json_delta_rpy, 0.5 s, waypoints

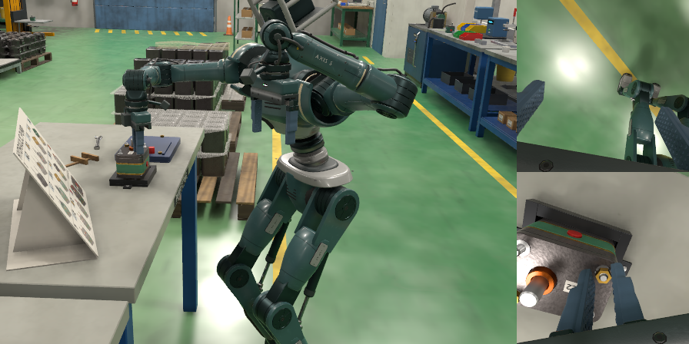R 478 -136 111, 0 0 -100, -3 100 0, 18. L 350 438 294, 0 1 -100, 12 -99 -1, 110. Base. Camera 970 1476 623, -46 -82 -33, -88 48 3

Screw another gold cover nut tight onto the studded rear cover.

{"right": {"position": {"x": 0.0, "y": 0.7, "z": -0.3}, "rotation": {"roll": 0.1, "pitch": 0.0, "yaw": 11.3}}, "left": {"position": {"x": 0.1, "y": 0.1, "z": -0.1}}}
